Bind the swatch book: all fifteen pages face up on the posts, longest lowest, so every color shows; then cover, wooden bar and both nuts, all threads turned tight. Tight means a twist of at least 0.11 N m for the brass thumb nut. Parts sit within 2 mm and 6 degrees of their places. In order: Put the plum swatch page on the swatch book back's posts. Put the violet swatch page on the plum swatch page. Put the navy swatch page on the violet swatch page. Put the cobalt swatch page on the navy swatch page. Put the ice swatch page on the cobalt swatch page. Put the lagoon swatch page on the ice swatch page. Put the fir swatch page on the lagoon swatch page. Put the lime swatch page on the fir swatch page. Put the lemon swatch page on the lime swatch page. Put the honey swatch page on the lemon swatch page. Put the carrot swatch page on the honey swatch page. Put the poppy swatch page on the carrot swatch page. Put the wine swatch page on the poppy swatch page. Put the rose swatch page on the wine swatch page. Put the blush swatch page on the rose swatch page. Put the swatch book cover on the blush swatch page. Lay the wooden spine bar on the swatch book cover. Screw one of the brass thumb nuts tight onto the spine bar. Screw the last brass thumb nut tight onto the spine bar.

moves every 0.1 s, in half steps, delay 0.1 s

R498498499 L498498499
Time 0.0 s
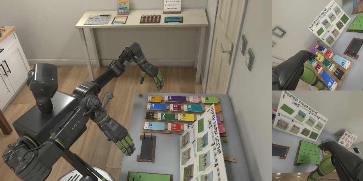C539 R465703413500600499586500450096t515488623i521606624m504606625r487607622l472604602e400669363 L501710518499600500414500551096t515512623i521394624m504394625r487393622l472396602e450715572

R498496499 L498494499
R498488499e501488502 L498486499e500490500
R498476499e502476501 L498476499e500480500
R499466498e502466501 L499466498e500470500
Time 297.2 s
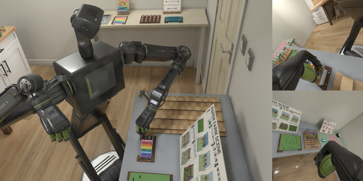C539 R422663391500600500569500428000t521544580i518546624m506544574r490540566l478538560e342655393 L487751473500600500575500566011t515467624i523446625m506437624r490459565l479461559e547681547

L500498500500510500500r500500497l501499497
L500498500499528498500t500489497m499507498r500500497l501500497
L502498499499550498500t500487496i499504498m499508497l500500498
L502498499502572499500t500485495i498505498m500508497r500500497l500500498
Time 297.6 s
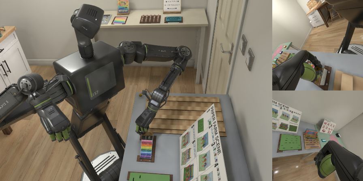C539 R422663391500600500569500428000t521544580i518546624m506544574r490540566l478538560e342655393 L487751473500600500584500555008t516466624i524448625m506437625r490460561l479461555e548681545

L502498499502588499500t499486495l500500498
L501498498500602500500t499485495i499506498m500509497r500499497l500499498
L503498495501610502500t498485495
L501498496502614501500
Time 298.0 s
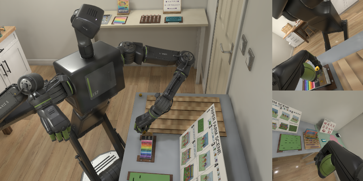C539 R422663391500600500569500428000t521544580i518546624m506544574r490540566l478538560e342655393 L488752473500600500599500490007t517465624i524449625m506438625r490459558l479460552e549680530

L498498494502614499500i498504498r499499499l500499499
L498498494500614500500e473496385
L498498494499614498500
L496500495501614498500t497487495i499506498m500511495r500499499l500499499
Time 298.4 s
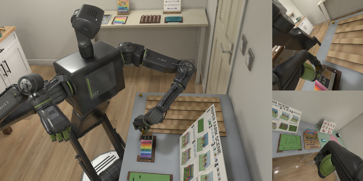C539 R422663391500600500569500428000t521544580i518546624m506544574r490540566l478538560e342655393 L488751472499600500558500419007t517464624i523448625m506437626r490458557l478459551e546681506

L496500495501614498500e457488407
L497500497500614500500
L498500499500614500500t497487496i499503499
L496500499501614498500
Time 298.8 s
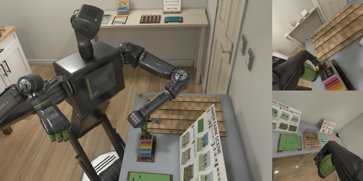C539 R422663390500600500569500428000t521544580i518546624m506544574r490540566l478538560e342655393 L488751471499600500477500403005t516464623i523451624m506436625r490457556l478458551e537679487

L496500501501614498500i499500499e462474443
L497500503499614498500
L495500504499612498500
L495498506502586499500
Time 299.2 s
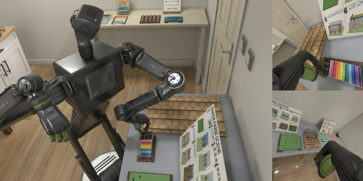C539 R422663390500600500569500428000t521544580i518546624m506544574r490540566l478538560e342655393 L487752471500600500412500452006t516464624i523450624m506437625r490457556l478458551e530674476

L497498505502556499500
L497500505500530500500
hold
L499498504t496487495i500501500m500512495
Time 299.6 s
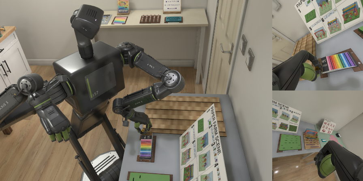C539 R422663391500600500569500428000t521544580i518546624m506544574r490540566l478538560e342655393 L487752471500600500401500487006t516464624i523450624m506437625r490457556l478458551e526670472

hold
L499500504500498500500t497490496m500509496
L499500504500488500500t499497499i499500500m499503499
L501498504498472501500t501501500i500499500m499499500
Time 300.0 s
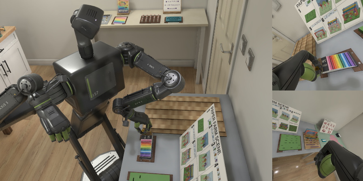C539 R422663390500600500569500428000t521544580i518546624m506544574r490540566l478538560e342655393 L487752471500600501401500485006t515464624i523450624m507436625r490457556l478458551e526670472

L503500503498446501500t501503500i500496500m500498500
L503500503500422500500t501505500i501494500m500496500
L503500503501406502500t500506500i502486501m500496500r500500503l500502504
L503498503498396501500i501483502m500496500r500501504l500501503
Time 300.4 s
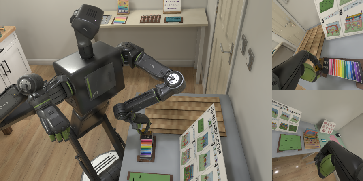C539 R422663390500600500569500428000t521544580i518546624m506544574r490540566l478538560e342655393 L487752471500600500418500442014t516468624i523447623m506431625r490457556l478458551e529674475

L504498505498394501500t499502500i500485501m500499500r500502507l501502506
L504498505498394501500i499495501m500504500r500501504l501500503
L504500505498394501500i500502501m500505500r500499503l500500503
L502500506498394501500i500504500m500504500r500500502l500500502
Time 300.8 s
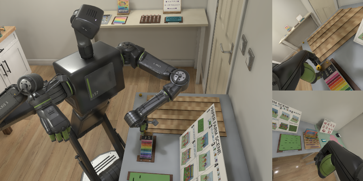C539 R422663391500600500569500428000t521544580i518546624m506544574r490540566l478538560e342655393 L488751471500600500485500401025t515471624i524431625m506432625r490459563l479460556e536679485

L502498506499394502500r500500502e538508576
L502498506499394502500
L500500506498394501500r500501501l500500501
L500500506500394500500r500501501e528502598
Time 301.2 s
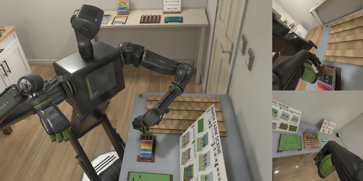C539 R422663390500600500569500428000t521544580i518546624m506544574r490540566l478538560e342655393 L488752472500600500561500421022t515471624i524435625m506434625r490459565l478460558e544682502

L500498506498394501500
L499498504498394501500r500500501l501501501
L497498505498394501500e509494606
L497498505498394501500
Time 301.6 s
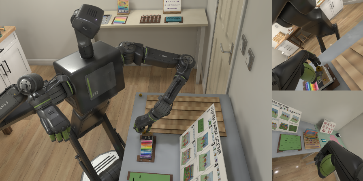C539 R422663391500600500569500428000t521544580i518546624m506544574r490540566l478538560e341655393 L488752472500600500598500479022t515471624i524435625m506434625r490460566l478460559e549682524

L495498506498400501500
L495498504498412501500
L496498501498436501500
L498498501498460501500
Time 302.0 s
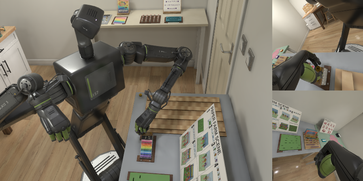C539 R422663391500600500569500428000t521544580i518546624m506544574r490540566l478538560e342655393 L487751473500600500583500555022t515471624i524435625m506434625r490460566l479461560e548681543

L498498501500480500500
hold
hold
hold
Lt500497500i500504500m500505500
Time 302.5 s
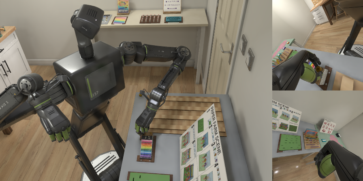C539 R422663391500600500569500428000t521544580i518546624m506544574r490540566l478538560e342655393 L487751473500600500575500566022t515471624i524435625m506434625r490460566l479461560e547682547

hold
Li500504500m500505500
Lt500502500i500504500m500500499
Li500504500m500500499
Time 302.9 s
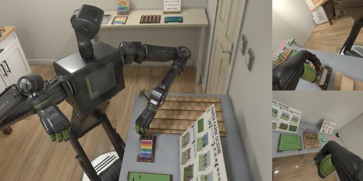C539 R422663391500600500569500428000t521544580i518546624m506544574r490540566l478538560e342655393 L487751473500600500575500566016t515470624i524439625m506437626r490460566l479461560e547682547

Li500504500
Li500504500
Li500505500
Li500501500
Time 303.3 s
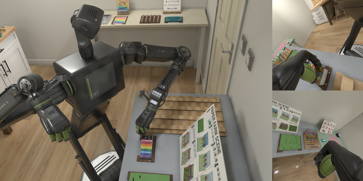C539 R422663391500600500569500428000t521544580i518546624m506544574r490540566l478538560e342655393 L487751473500600500575500566016t515471624i524443626m506437625r490460566l479461560e547682547

Lt500493499i499502499m500503499r500500499l500500499
Lt501487497i498505498m500506498r500500497l500500497
Lt501484495i498507497m500508497l501500497
Lt501491498i499505498m500505498r500500497
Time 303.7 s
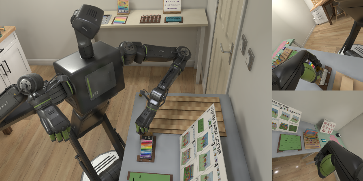C539 R422663391500600500569500428000t521544580i518546624m506544574r490540566l478538560e342655393 L487751473500600500575500566012t515468624i523444625m506438625r490460564l479461558e547682547

Lt501491498i499506498m499506498r500500497l501499497
L501498502500510500500
L501498502500526500500i499505498r500500497l500500498
L501500502500550500500r500500497l500500498
L502500501500572500500
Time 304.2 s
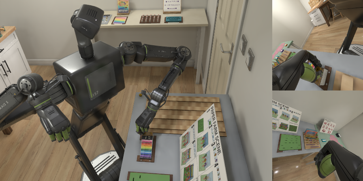C539 R422663391500600500569500428000t521544580i518546624m506544574r490540566l478538560e342655393 L487751473500600500581500559011t516468624i523445625m506439625r490460561l479460555e548682545

L504500499500588500500t499489497r500499497l500499498
L502500499502600499500t498488496i499505498m500506497e504500405
L501498498502608499500t498486495i499506498m500507497l500499499
L501498498502612499500r499499499l500499499
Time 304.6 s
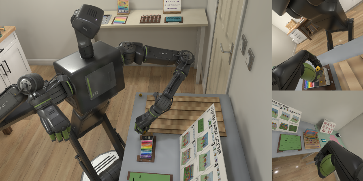C539 R422663391500600500569500428000t521544580i518546624m506544574r490540566l478538560e342655393 L487751473500600500600500500010t517468624i523446625m505439625r490459557l479460552e549681530

L501498498500614500500e482498386
L499498496500614500500r500499499l500499499
L499498496499614498500
L499500496499614498500e461492401
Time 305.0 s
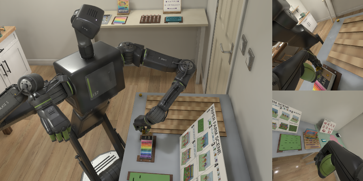C539 R422663391500600500569500428000t521544580i518546624m506544574r490540566l478538560e342655393 L488751472499600500567501425010t517466623i524445625m505438625r490458556l478458551e546681506

L498500494501614498500
L497500497501614498500t497488496m500509496r499499500
L495500497499614498500e457482427
L496500499498614499500
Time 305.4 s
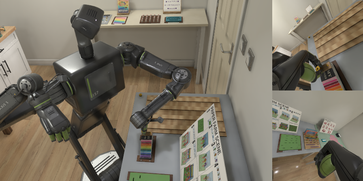C539 R422663390500600500569500428000t521544580i518546624m506544574r490540566l478538560e342655393 L488751472500600501487501401009t516466623i524446625m505438625r490458556l478458551e537679487

L496500499499614498500
L496500499499614498500
L496500501500608500500
L495498504498586501500
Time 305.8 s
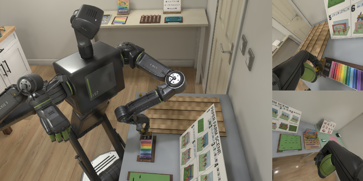C539 R422663390500600500569500428000t521544580i518546624m506544574r490540566l478538560e342655393 L487752471500600501417501444009t516466623i524446625m505438625r490457556l478458551e529674476

L495498504498556501500t497487496m501510497
L497500503498528501500
hold
hold
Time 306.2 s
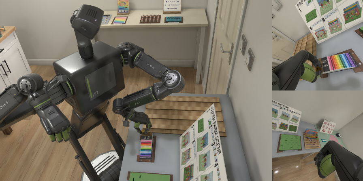C539 R422663391500600500569500428000t521544580i518546624m506544574r490540566l478538560e342655393 L487752471500600500401500486010t515467624i524447625m507438625r490457556l478458551e526670472

L499498502500488500500t499490497i499504499m499508497
L499498504500472500500t500496499i500501500m500503499
L501500504499446502500t501501500i500499500m500499500
L503500503499422502500t501503500i500496500m500497500
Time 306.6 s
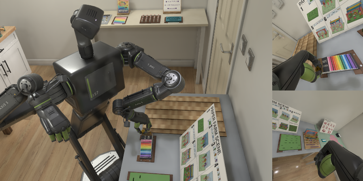C539 R422663390500600500569500428000t521544580i518546624m506544574r490540566l478538560e342655393 L487751471501600501403501477010t514467624i524447625m507437626r490457556l478458551e527671472

L503500503498406501500t501504500i500495500m500496500
L504500505500398500500
L504498505500394500500t500501500m500499500
L502498506498394501500t500499500m500501500
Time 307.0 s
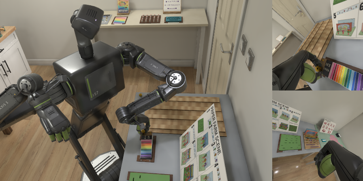C539 R422663391500600500569500428000t521544580i518546624m506544574r490540566l478538560e342655393 L487752471500600500438500421019t515471624i524442625m507433626r490457556l478458551e532676479

L501498504498394501500e537516560
L504500505498394501500
L502500506498394501500e538510576
L500498506498396501500
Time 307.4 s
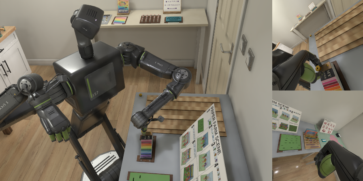C539 R422663391500600500569500428000t521544580i518546624m506544574r490540566l478538560e342655393 L488752471500600500514500401018t515470624i524441625m507433626r490457556l478458551e540681492

L499498504498396501500e534504590
L500500506498394501500i499501499
L499498504498394501500
L499498504498396501500e515498604
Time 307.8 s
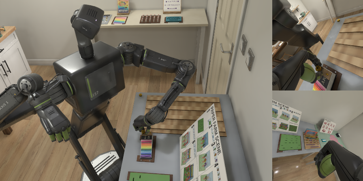C539 R422663391500600500569500428000t521544580i518546624m506544574r490540566l478538560e342655393 L488752472501600500575500433018t515470624i524441625m507434626r490457556l478458551e547682512

L499498502498396501500
L496498501498394501500i500501500m500502499e503490599
L496498501496400501500
L496498501496412501500i500502500m500501500
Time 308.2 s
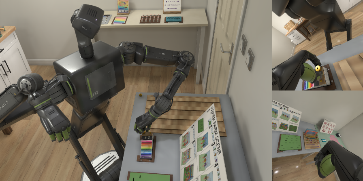C539 R422663391500600500569500428000t521544580i518546624m506544574r490540566l478538560e342655393 L487752473501600501599499517018t515470624i523441624m507434626r490457556l478458551e549681534

L498498501498436501500
L498498501500462500500
L500498500500482500500
hold
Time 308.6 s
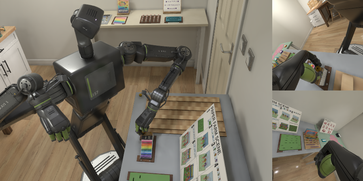C539 R422663391500600500569500428000t521544580i518546624m506544574r490540566l478538560e342655393 L487751473500600500579500561017t515470624i524442625m507434626r490457556l478458551e548681545

hold
L499500502500500500500
hold
hold
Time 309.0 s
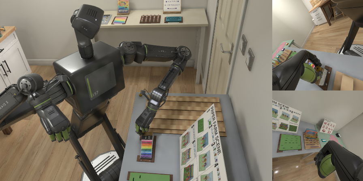C539 R422663391500600500569500428000t521544580i518546624m506544574r490540566l478538560e342655393 L487751473500600500577500564017t515470624i524442625m507435626r490457556l478458551e547682546

Lt500496501i500498501m499506500r500502510l501503509
hold
Lt500496500m500501499
Lt501496499i500502500m500504498
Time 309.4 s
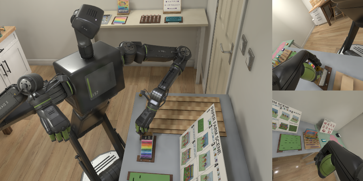C539 R422663391500600500569500428000t521544580i518546624m506544574r490540566l478538560e342655393 L487751473500600500577500564015t515469625i524441625m506437627r490459565l479461559e547682546

Lt501490497i499505499m500507497r500500498l500500499
Lt501484494i499508497m499510496r500500497l501500497
L501498502500502500500t501483494m499511496
L501498502500518500500t500490497i499503499m499508497r500500497l501499497
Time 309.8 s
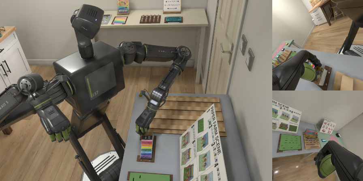C539 R422663391500600500569500428000t521544580i518546624m506544574r490540566l478538560e342655393 L487751473500600500577500563012t515467624i523443625m507436626r490459564l479461558e547682546

L502498499500538500500m500509497r500500497
L502498499500562500500l500500498
L502500499502582499500t499489497r500499497l500500498
L502500499502598499500t499487495i499504498l500500498
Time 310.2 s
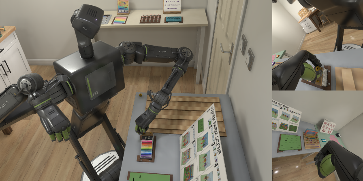C539 R422663391500600500569500428000t521544580i518546624m506544574r490540566l478538560e342655393 L487751473500600500594500533011t517466624i523443625m506437626r490459561l479461555e549680540

L502498499500606500500t498485495i499505498m500509496r500499497l500499498e499500396
L501498498500612500500r500499497l500499498
L501498498502612499500
L499498496502614499500r500499498l500499499e476496386
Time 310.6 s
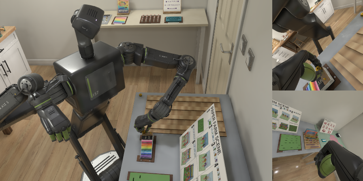C539 R422663391500600500569500428000t521544580i518546624m506544574r490540566l478538560e342655393 L488751472500600500590500456011t517466624i523443625m506438626r490458557l478459552e549681520

L499498496502614499500
L499498496501614498500
L499500496499612498500e459488408
L499498496499612498500t497486495m499510496l500499499
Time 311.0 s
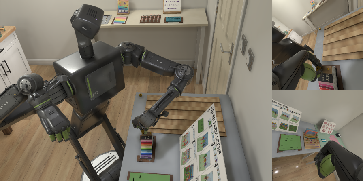C539 R422663390500600500569500428000t521544580i518546624m506544574r490540566l478538560e342655393 L488752472499600500526500403011t517466624i523443625m507437626r490457556l478459551e542680497

L498498499499612498500
L496498499499614498500
L496498499499614498500
L496498501499614498500e461474449
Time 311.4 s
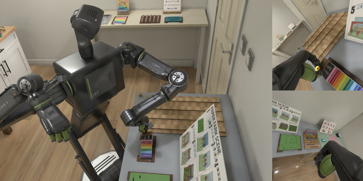C539 R422663390500600500569500428000t521544580i518546624m506544574r490540566l478538560e342655393 L487752471499600500445500416010t516465624i523443625m506437626r490457556l478458551e534677482

L496498501499614498500
L497498503499594498500t496486495
L497498503500566500500
L497498503500538500500
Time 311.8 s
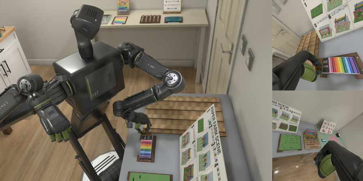C539 R422663390500600500569500428000t521544580i518546624m506544574r490540566l478538560e342655393 L487752471500600500405501470010t516466624i523443625m506437626r490457556l478458550e527671473

hold
hold
Lt497489496i500503499m500509496
L499498504498488501500t498495498i500501499m500504498
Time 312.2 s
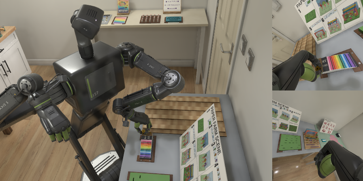C539 R422663390500600500569500428000t521544580i518546624m506544574r490540566l478538560e342655393 L487752471501600501401501486010t515466624i523443625m506437626r490457556l478458550e526670471

L499498504498472501500t500501500i500499500m500500501
L501498502501448502500t500502500i500497500m500498500
L503498503501426502500t500503500i500495500m500496500
L503498503498408501500t500503500
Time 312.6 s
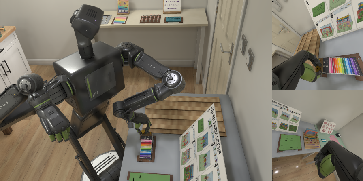C539 R422663390500600500569500428000t521544580i518546624m506544574r490540566l478538560e342655393 L487752471500600501409500459015t515468624i523441625m506434626r490457556l478458550e527672473

L503498503498400501500
L504500505499398502500i499500500m500501500
L504500505498398501500
L502498506500398500500i499501500
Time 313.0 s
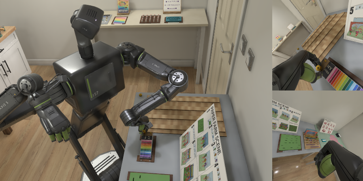C539 R422663390500600500569500428000t521544580i518546624m506544574r490540566l478538560e342655393 L488752471500600500462500407021t514470624i523437625m506433626r490457556l478458550e534677481

L502498506501400502500i500502500e536512562
L501500504498406501500
L501500504498416501500
L501498504498438501500
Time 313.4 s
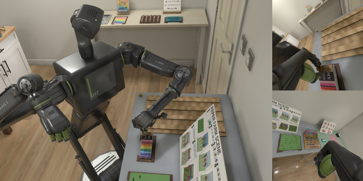C539 R422663391500600500569500428000t521544580i518546624m506544574r490540566l478538560e342655393 L488752472500600500534500406020t514471624i523438625m506433626r490457556l478458550e541680494

L499498504498462501500
L499498502500484500500i499502500e505496511
L501498502500496500500
hold
